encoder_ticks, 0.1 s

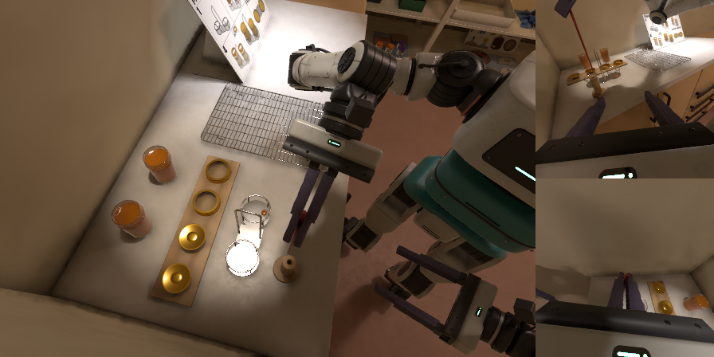R joints 68 59 -32 120 -109 86 29, 538 -244 1201, 74 27 -62, 35 -94 0, 6. L joints 17 12 -23 121 -111 77 -36, 386 -72 1016, 10 -93 -36, -99 -11 -1, 92. Torso joints 390. Base. Camera 671 -191 1621, -36 -32 -88, -71 70 4
2825,2717,1687,3412,810,3021,2377,6,2247,2185,1786,3425,789,2920,1633,92,390,0,0,2048

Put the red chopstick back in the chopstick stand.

2823,2695,1669,3415,782,3016,2392,0,2247,2185,1785,3425,789,2920,1633,92,390,0,0,2048
